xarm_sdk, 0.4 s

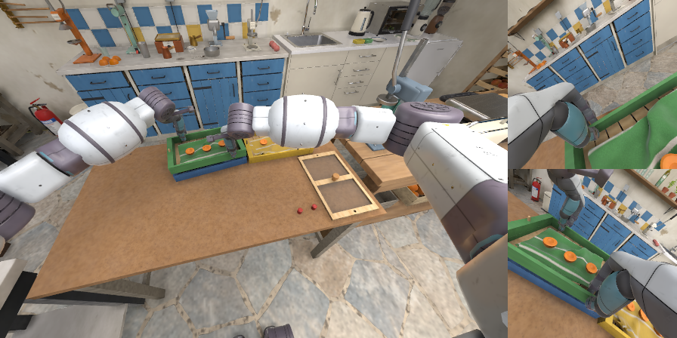R 739 -33 91, 0 -1 -100, 99 14 0, 2, tips 21 45 153, 29 67 155, 6 68 154. L 898 181 88, -1 0 -100, -99 -13 1, 2, tips 21 -45 153, 29 -68 154, 6 -68 155. Base. Head -12 50. Camera 207 -16 601, 63 -13 -77, -21 -98 0
right.set_servo_cartesian([738.7, -32.7, 90.6, 180.0, 0.3, 97.8])
right.set_gripper_position(16)
right.move_thumb(20.9, 44.6, 153.1)
right.move_index(28.9, 66.8, 155.3)
right.move_middle(6.2, 67.7, 154.3)
left.set_servo_cartesian([898.2, 181.1, 87.6, 179.6, 0.2, -82.4])
left.set_gripper_position(17)
left.move_thumb(21.3, -45.1, 153.3)
left.move_index(29.5, -67.7, 154.4)
left.move_middle(6.0, -68.0, 154.6)
base.move(0.0, 0.0, 0.0)
head.move(-12.0, 50.0)

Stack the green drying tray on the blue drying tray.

right.set_servo_cartesian([738.1, -33.6, 85.3, 180.1, 0.4, 97.9])
right.set_gripper_position(0)
right.move_thumb(23.1, 68.5, 144.2)
right.move_index(28.7, 49.1, 148.2)
right.move_middle(6.6, 60.1, 151.0)
left.set_servo_cartesian([898.3, 181.3, 83.1, 179.6, 0.2, -82.4])
left.set_gripper_position(0)
left.move_thumb(24.3, -68.9, 144.4)
left.move_index(29.0, -53.6, 148.8)
left.move_middle(6.5, -59.6, 150.7)
base.move(0.0, 0.2, 0.0)
